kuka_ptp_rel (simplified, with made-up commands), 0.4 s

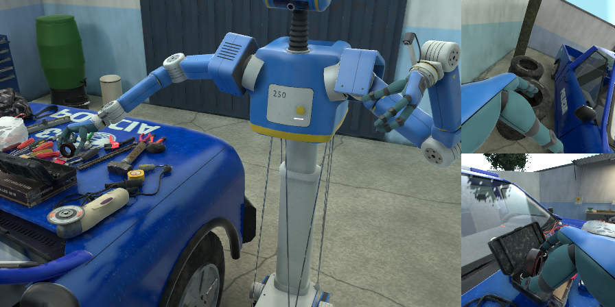R joints -43 73 19 86 7 -16 134, 392 -769 216, 73 -1 -68, 17 -96 20, 34, tips 15 12 124, 15 79 125, 6 45 63. L joints 28 58 30 121 82 -95 85, 490 300 557, 27 -82 -51, -89 -41 19, 96, tips 15 12 123, 21 -106 124, 4 -106 125. Torso joints 871. Base. Camera 1495 369 924, -82 -35 -45, -39 92 -1

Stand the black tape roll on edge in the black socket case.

R: PTP_REL {A1 6.49, A2 10.91, A3 -16.41, A4 -15.39, A5 18.94, A6 7.22, A7 4.66}
R: GRIP(19.5)
L: PTP_REL {A1 0.00, A2 -0.01, A3 -0.04, A4 -0.07, A5 -0.03, A6 0.03, A7 -0.06}
